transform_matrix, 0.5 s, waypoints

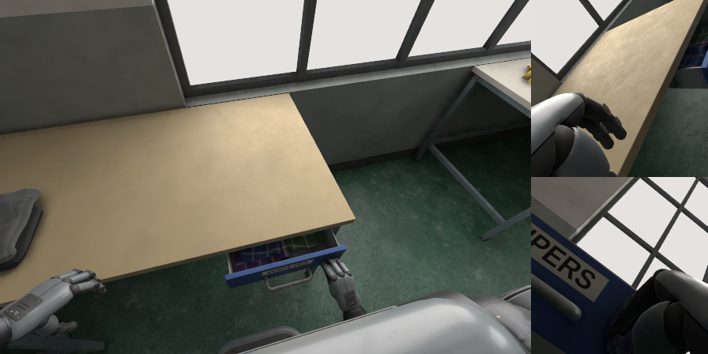R 324 -264 653, 89 5 -46, 46 2 89, 0, tips 16 41 123, 24 51 124, 6 50 124, -13 51 121. L 320 332 863, 7 -4 -100, -82 57 -8, 57, tips 17 -10 124, 27 -84 125, 6 -84 124, -16 -84 121. Base. Head -14 52. Camera 141 -18 1432, 59 -15 -80, -24 -97 0
right matrix: -0.047 0.461 0.886 0.324 0.999 0.016 0.045 -0.264 0.007 0.887 -0.461 0.653; gripper: 0.000; thumb: 0.016 0.041 0.123; index: 0.024 0.051 0.124; middle: 0.006 0.050 0.124; ring: -0.013 0.051 0.121
left matrix: -0.575 -0.815 0.071 0.320 -0.818 0.573 -0.042 0.332 -0.006 -0.082 -0.997 0.863; gripper: 0.057; thumb: 0.017 -0.010 0.124; index: 0.027 -0.084 0.125; middle: 0.006 -0.084 0.124; ring: -0.016 -0.084 0.121
base: 0.000 0.000 0.000
head: -0.246 0.907

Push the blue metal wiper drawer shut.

right matrix: -0.048 0.460 0.887 0.372 0.999 0.017 0.045 -0.264 0.006 0.888 -0.460 0.651; thumb: 0.017 0.044 0.121; index: 0.024 0.054 0.124; ring: -0.013 0.052 0.121
left matrix: -0.575 -0.815 0.069 0.321 -0.818 0.573 -0.042 0.332 -0.005 -0.081 -0.997 0.863; index: 0.026 -0.082 0.125; middle: 0.006 -0.083 0.125; ring: -0.015 -0.083 0.121
head: -0.245 0.906
